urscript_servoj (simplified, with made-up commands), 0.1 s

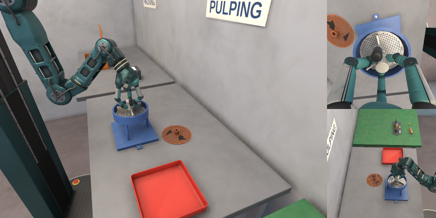R joints -4 2 134 -19 -99 -160, 398 -12 151, 0 0 -100, -90 43 0, 21, tips 0 -18 150, 17 10 150, -16 9 150. Torso joints 743. Camera 500 -715 548, 5 85 -52, 100 -7 -2
servoj([-0.0699, 0.0356, 2.3403, -0.3236, -1.7332, -2.7918])
rq_move(219)
set_thumb([0.000, -0.018, 0.150])
set_index([0.017, 0.010, 0.150])
set_middle([-0.016, 0.009, 0.150])
set_torso([0.743])

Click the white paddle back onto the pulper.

servoj([-0.0664, 0.0338, 2.3384, -0.3218, -1.7288, -2.7931])
rq_move(245)
set_thumb([0.000, -0.001, 0.141])
set_index([-0.007, -0.004, 0.136])
set_middle([0.006, -0.004, 0.136])
